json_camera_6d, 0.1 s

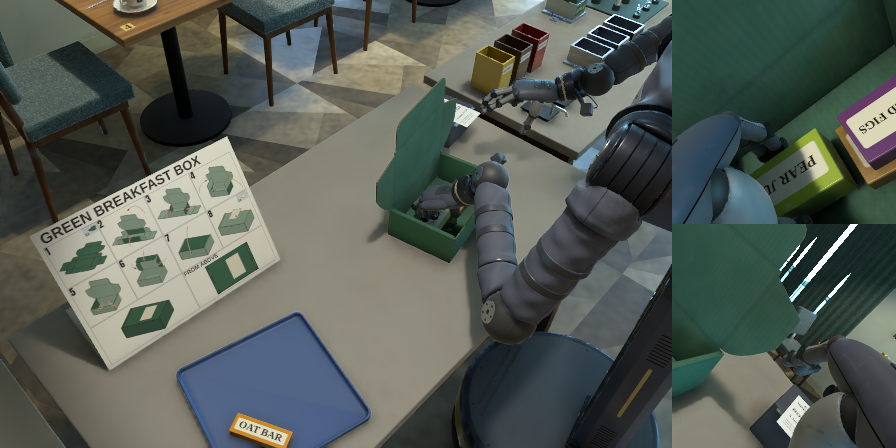R 410 -256 1524, -47 55 69, -87 -43 -25, 96, tips 16 -12 123, 24 105 124, 7 106 125, -10 40 66, -21 39 60. L 233 -5 1456, 0 70 71, 83 40 -38, 46, tips 16 -16 125, 24 -77 126, 6 -77 126, -10 -43 56, -22 -42 51. Base. Camera 1071, 0 -69 -72
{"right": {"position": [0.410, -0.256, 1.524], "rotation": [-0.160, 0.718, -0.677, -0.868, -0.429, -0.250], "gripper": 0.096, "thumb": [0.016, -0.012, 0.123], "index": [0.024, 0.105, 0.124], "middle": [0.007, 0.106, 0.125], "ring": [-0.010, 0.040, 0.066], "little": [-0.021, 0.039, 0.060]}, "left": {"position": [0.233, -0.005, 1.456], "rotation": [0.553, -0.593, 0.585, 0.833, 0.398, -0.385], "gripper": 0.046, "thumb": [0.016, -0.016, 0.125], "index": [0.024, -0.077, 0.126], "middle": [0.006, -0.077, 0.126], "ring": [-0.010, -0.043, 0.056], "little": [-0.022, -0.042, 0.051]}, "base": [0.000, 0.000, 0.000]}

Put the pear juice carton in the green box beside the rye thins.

{"right": {"position": [0.410, -0.256, 1.524], "rotation": [-0.157, 0.719, -0.677, -0.869, -0.427, -0.251], "gripper": 0.096, "thumb": [0.016, -0.012, 0.123], "index": [0.024, 0.106, 0.124], "middle": [0.007, 0.106, 0.125], "ring": [-0.010, 0.040, 0.066], "little": [-0.021, 0.039, 0.060]}, "left": {"position": [0.233, -0.001, 1.460], "rotation": [0.554, -0.594, 0.583, 0.833, 0.400, -0.383], "gripper": 0.048, "thumb": [0.016, -0.014, 0.125], "index": [0.024, -0.079, 0.126], "middle": [0.006, -0.079, 0.126], "ring": [-0.010, -0.043, 0.056], "little": [-0.021, -0.042, 0.051]}, "base": [0.000, 0.000, 0.000]}
